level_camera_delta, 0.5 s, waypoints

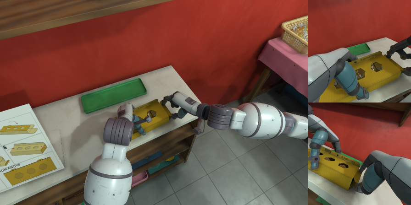R 56 741 495, -50 84 23, -50 -49 71, 27, tips 20 26 153, 22 92 155, 9 54 93. L -86 741 432, 30 94 18, 43 4 -90, 104, tips 21 3 153, 30 -129 154, 6 -113 155. Base. Camera 782, -1 81 59, 100 1 0

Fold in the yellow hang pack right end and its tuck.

R497501499500506500498t502501499i499497499m500500500 L501504500499501500485t500471500i500507502m500506500 B500500500
